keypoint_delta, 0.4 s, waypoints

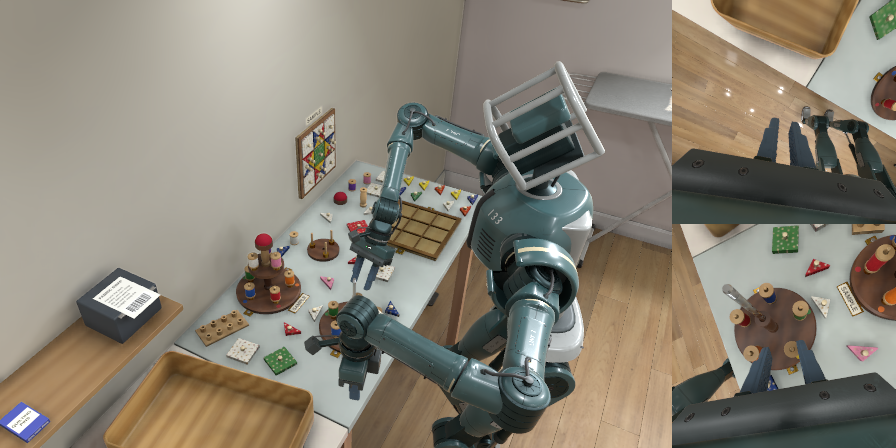R 61 1119 1186, -31 88 -35, -75 0 66, 36. L 33 994 741, 0 100 0, 23 0 97, 15. Base. Camera 1241, 0 61 79, 100 1 0

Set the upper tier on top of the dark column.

R440504609512522555550522561 L500500500 B500500500
